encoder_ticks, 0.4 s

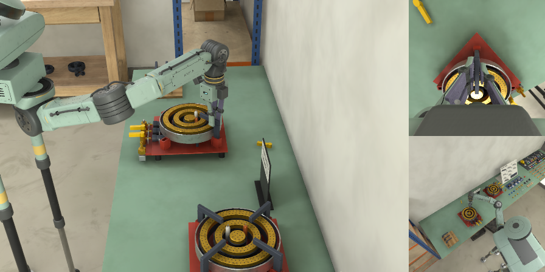R joints 26 112 -88 78 112 -97 85, 775 154 134, -1 -1 -100, -51 -86 1, 10. Torso joints 620. Base. Camera 1027 -1223 1005, -17 81 -56, 98 19 -1
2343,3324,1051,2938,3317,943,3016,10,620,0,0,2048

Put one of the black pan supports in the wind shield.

2346,3322,1040,2947,3318,957,3017,0,619,0,0,2048
